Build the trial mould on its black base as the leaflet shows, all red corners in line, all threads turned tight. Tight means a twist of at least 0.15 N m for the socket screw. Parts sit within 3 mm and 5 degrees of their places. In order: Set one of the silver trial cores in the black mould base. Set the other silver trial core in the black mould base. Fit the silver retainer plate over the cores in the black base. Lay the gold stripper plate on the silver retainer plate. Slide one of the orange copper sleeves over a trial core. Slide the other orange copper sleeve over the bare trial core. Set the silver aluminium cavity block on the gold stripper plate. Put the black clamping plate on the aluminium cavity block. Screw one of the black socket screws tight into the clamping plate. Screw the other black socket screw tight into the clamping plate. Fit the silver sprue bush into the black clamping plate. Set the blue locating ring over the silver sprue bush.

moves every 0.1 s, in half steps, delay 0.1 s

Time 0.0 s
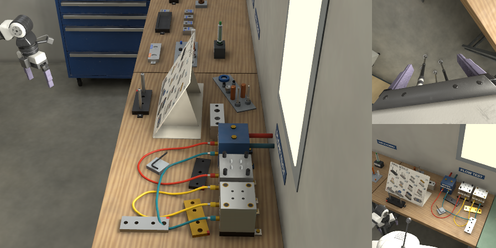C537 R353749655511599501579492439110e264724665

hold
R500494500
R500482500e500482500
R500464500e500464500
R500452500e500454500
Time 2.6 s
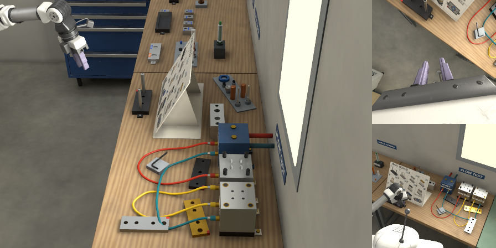C537 R399732654522597507567489427028e304700677

R623496494509514487500
R622494496509514487500e600514494
R624494497511514488500e606528492
R624496497511514488500e601520483
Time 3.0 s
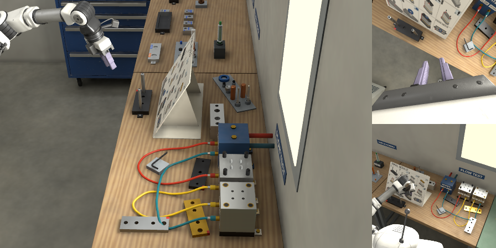C537 R425731653531594510559489420028e326701676

R623496494511512488500e593508474
R620494495511512488500
R615494497510510489500
R605496498509508491500
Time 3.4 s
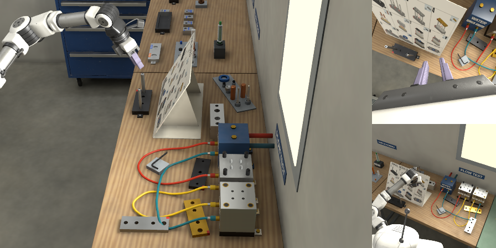C537 R451730652539591513550491414028e347704671

R584496499506506492500
R564496498505506496500
R546498499
R532498499502502496500
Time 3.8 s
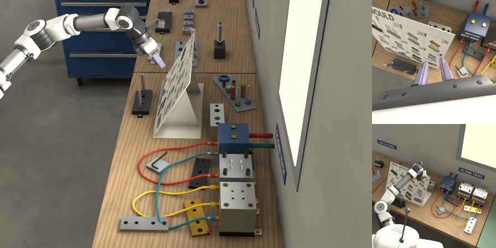C537 R469730651543589515546493411028e360704663

R520500501
R510500503
hold
hold
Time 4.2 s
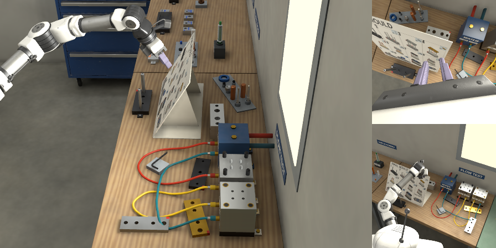C537 R474730651545588516545493411028e364705661

hold
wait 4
B503500500
B510500500
R503500499 B521499500
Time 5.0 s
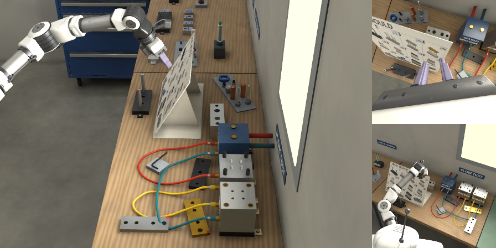C537 R474730652545588516545493411028e364705661

B533499500
R504504500 B544498500
B553498500
B559498500
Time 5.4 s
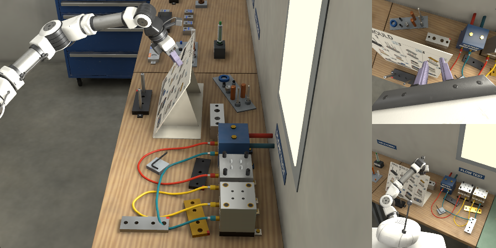C537 R486730655545588516545493411028e376705664

B564498500
B567498500
B569498500
B568498500
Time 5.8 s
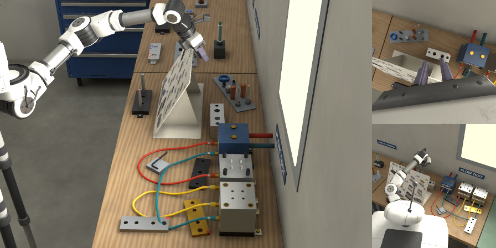C537 R512730662545588516545493411028e402705672

B564498500
B559498500
B552498500
B544498500
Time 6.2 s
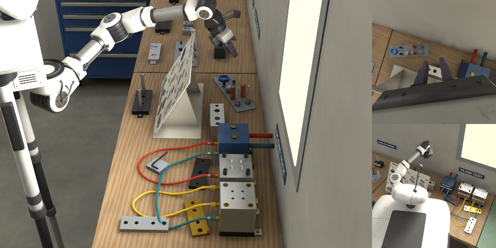C537 R539730670545588516545493411028e428705679

B535499500
B524499500
B512500500
hold
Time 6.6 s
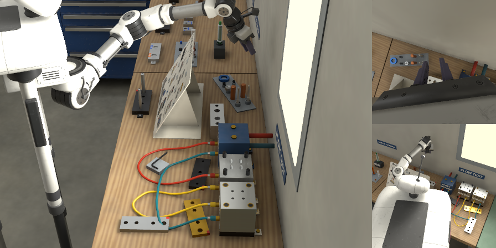C537 R554730674545588515545493411028e444705683

hold
hold
hold
hold
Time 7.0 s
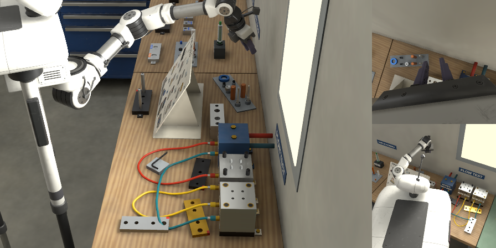C537 R554730674545588516545493411028e444705684

hold
R499500502
R498510508
R495522518500498500500
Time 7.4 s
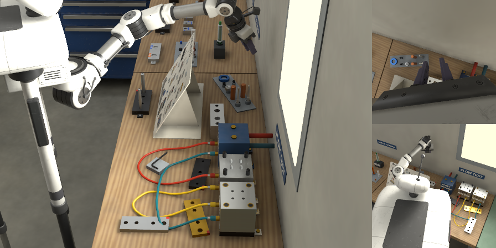C537 R554730675545588516545493411028e444705684

R494538529501496503500
R493554539500494504500
R493574548500490504500
R493590553500488504500
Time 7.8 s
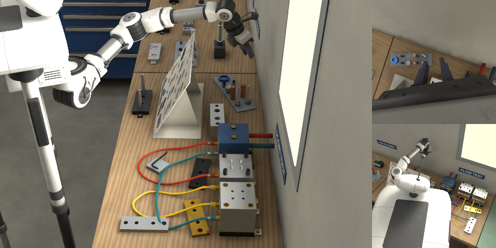C537 R553739681542589517548494412028e442708686

R490600549502488505500
R487604545502488505500
R486598540502488505500
R485588537502488505500
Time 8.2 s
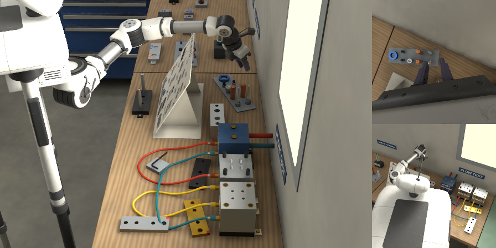C537 R550760691537590522556497417028e440717691

R487570529503492504500
R490554519503494504500
R493540514
R495528509
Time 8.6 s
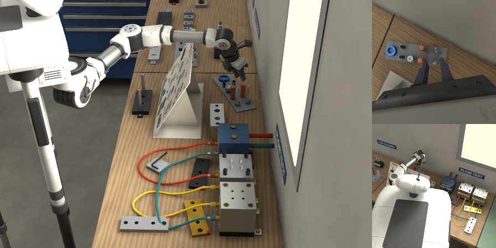C537 R548774697533591525561500421028e439723693

R497516505500498500500
R499508502
hold
hold
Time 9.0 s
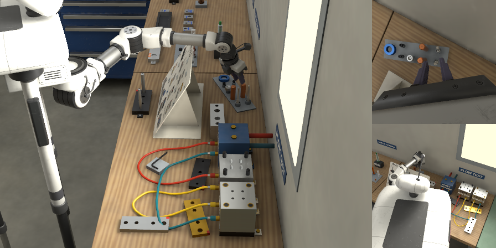C537 R547778698533591526561500421028e439725693

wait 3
Re501490498
Re503470495
R500500500e503452490
Re502446488
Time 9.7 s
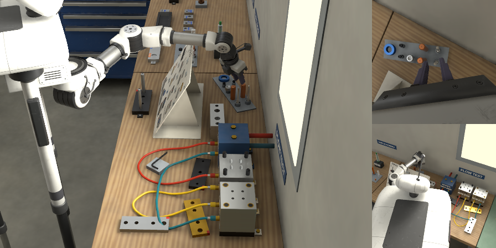C537 R547778698533591525561500421028e439722693

Re502454488
R500500500
hold
hold
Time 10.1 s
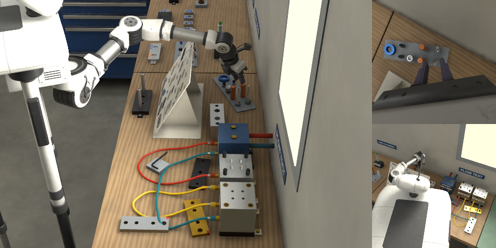C537 R548778698533591526561500421028e439713691

hold
R497514501
R497528501499500502500
R499532502
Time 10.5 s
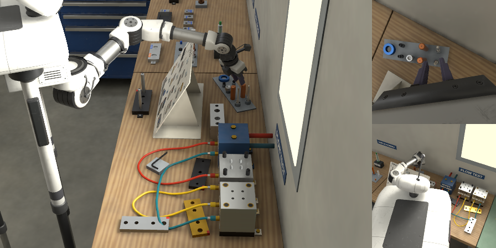C537 R547779698533591525561500421028e439714691

R500528500
R500524500
R498522499
R500520500
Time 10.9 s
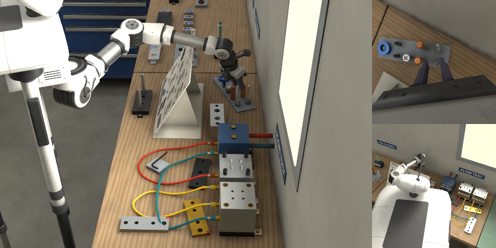C537 R547785698532591525561500421028e440717691

R500522500
R500520500
R500520500500502500500
hold
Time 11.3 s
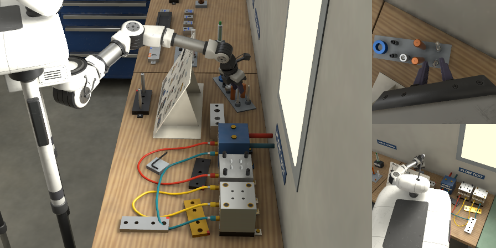C537 R547790698532591525561500421028e440719691

hold
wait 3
R500500500500500500472
hold
hold
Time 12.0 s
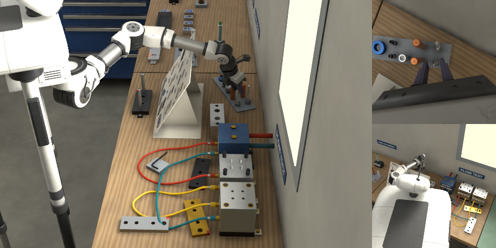C537 R547790698532591525561500421028e440720692

hold
hold
hold
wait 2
R500494500
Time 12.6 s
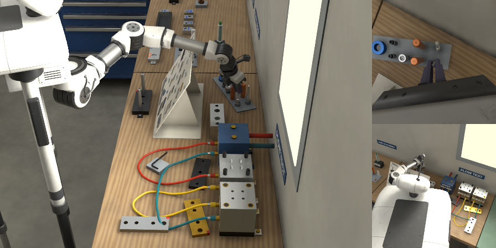C537 R547790698532591525561500421007e440720692

R500482500
R497466501
R493452501500498500500
R483438498500496500500
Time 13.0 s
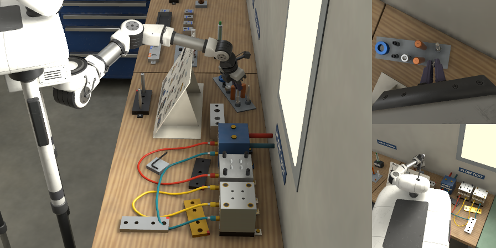C537 R547786698532591525561500421007e440718691

R471420494500496500500
R460406495500494500500
R452396493499492502500
R446394492499492502500e454466510
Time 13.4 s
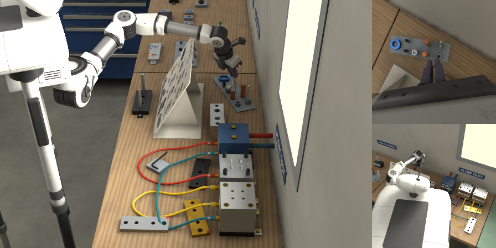C537 R540768697532591526564500423007e434708692

R441394492499490502500e452490518
R437396492499490502500e456502520
R435396491499490502500e460496515
R430400488499490502500e460490511
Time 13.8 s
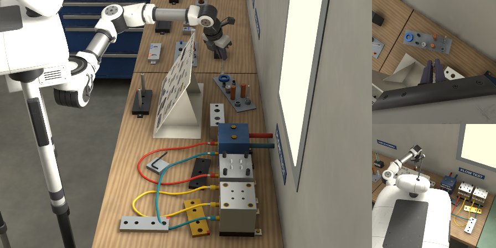C537 R528746695529591528569500427007e424704695

R425404488499488502500e455474504
R417412486499488502500
R410422482500488500500
R399446481500488500500
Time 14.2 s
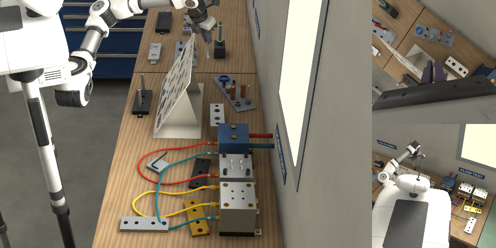C537 R511726692527592530574500433007e414699696

R389476483499490502500
R385502492499490502500
R383520504499488502500
R382522522497488501500
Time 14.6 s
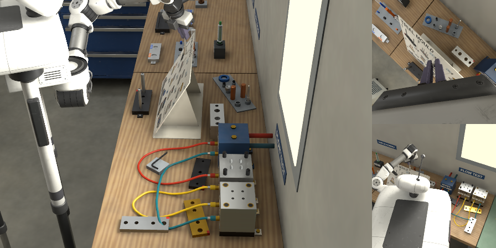C537 R488722689524591532579500439007e395695697

R385512539497488501500
R389506552499488502500e388520489
R396508561499488502500
R407524562500490500500
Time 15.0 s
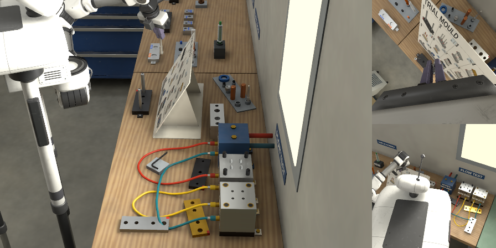C537 R464724698521592534584500446007e372699697

R423550557500490500500
R439578547500490500500
R455600535500490500500
R466612525500490500500
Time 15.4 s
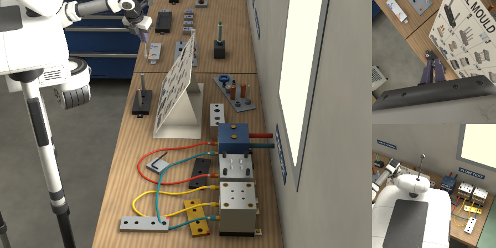C537 R449736709519592535588500453007e354709695

R477618517500490500500
R485616512502492501500
R490610506502494501500
R494596503500494500500
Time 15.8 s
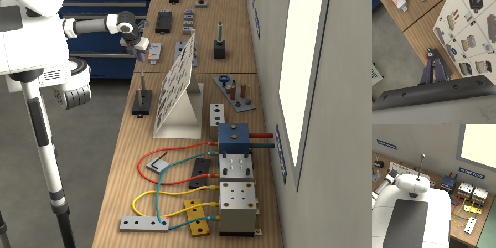C537 R444761712517591537591500458007e347722694

R497578501
R498558499500496500500
R498540499
R500524500
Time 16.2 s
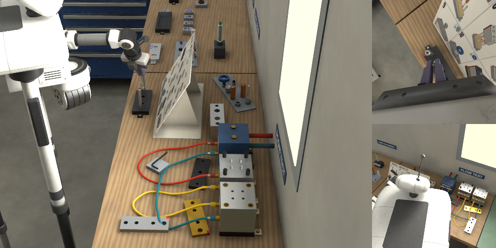C537 R444777712515591538592500461007e345730694

R500512500
R500506500
hold
hold
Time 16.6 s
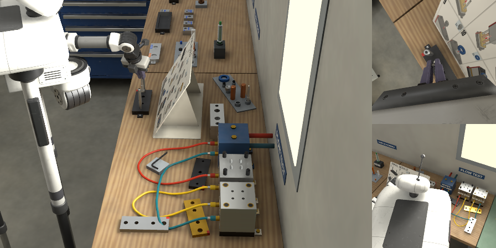C537 R444779712515591538592500461007e345732694

hold
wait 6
R499510502501500498500
R499520502
R499524502
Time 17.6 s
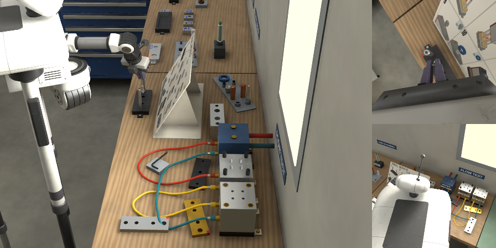C537 R444781713516591538592500462007e345732694

R499524502
R500520500
R500514500
R500510500
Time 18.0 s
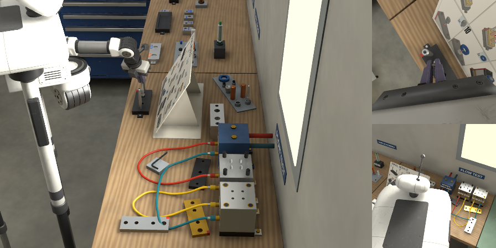C537 R444785713516591538592500462007e344735694

R500510500
R500512500
R500514500
R500510500
